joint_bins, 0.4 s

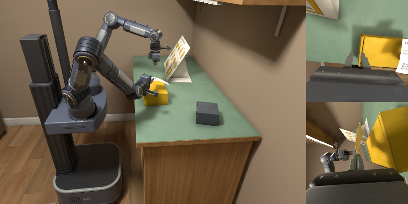R joints 35 26 27 125 91 50 -61, 464 -83 155, 50 87 -8, -14 -1 -99, 0. L joints -12 33 9 78 -24 78 27, 512 121 143, 0 0 -100, -1 -100 0, 23. Torso joints 425. Base. Camera 330 -1160 626, 12 86 -50, 99 -12 2

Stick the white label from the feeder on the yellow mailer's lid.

125 153 125 143 147 127 83 1 106 154 137 105 123 134 156 53 128 128 128 128
